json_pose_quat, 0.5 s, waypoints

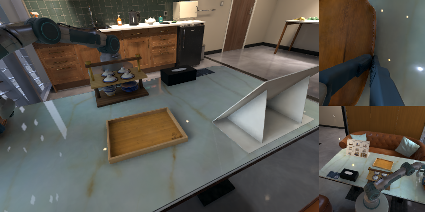R 230 -683 772, -26 9 -96, 43 90 -4, 3. Base. Camera 1059 -513 1187, -60 57 -56, 71 71 -3
{"arm": {"position": [0.230, -0.683, 0.772], "rotation": [0.139, -0.220, -0.966, -0.013], "gripper": 0.003}, "base": [0.000, 0.000, 0.000]}

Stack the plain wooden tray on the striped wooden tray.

{"arm": {"position": [0.232, -0.682, 0.766], "rotation": [0.138, -0.220, -0.966, -0.015], "gripper": 0.016}}
